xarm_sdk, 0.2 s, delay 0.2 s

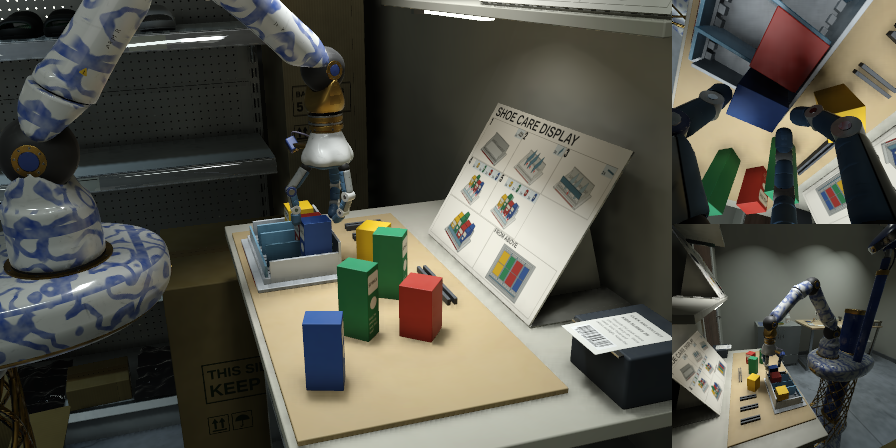R 511 -25 984, -1 -4 -100, 99 -15 0, 45, tips 0 -61 147, 13 8 147, -13 8 147. Base. Camera 62 -1067 1388, 38 86 -35, 91 -42 -4
arm.set_servo_cartesian([511.2, -25.2, 984.1, -179.8, 2.3, 81.6])
arm.set_gripper_position(270)
arm.move_thumb(0.0, -61.4, 146.8)
arm.move_index(13.1, 7.9, 146.6)
arm.move_middle(-13.0, 7.5, 146.7)
base.move(0.0, 0.0, 0.0)

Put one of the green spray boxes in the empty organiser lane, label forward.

arm.set_servo_cartesian([502.7, -68.2, 1010.7, -179.5, 1.9, 90.4])
arm.set_gripper_position(268)
arm.move_thumb(0.0, -61.8, 146.8)
arm.move_index(13.1, 8.0, 146.1)
arm.move_middle(-12.9, 7.4, 146.7)
